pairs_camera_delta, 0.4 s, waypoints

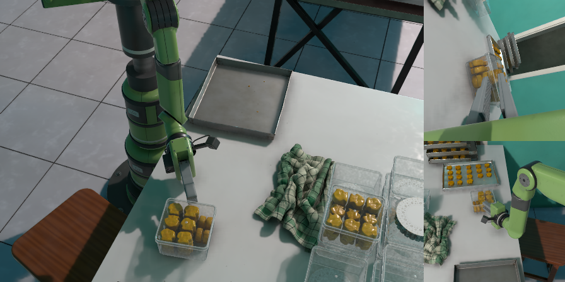R -42 135 1100, 23 82 -53, -4 -53 -84, 16. Camera 1626, 0 -68 -73

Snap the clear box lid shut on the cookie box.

position x=+2 y=-7 z=+5 rotation rx=+3.2 ry=+2.0 rz=-1.5
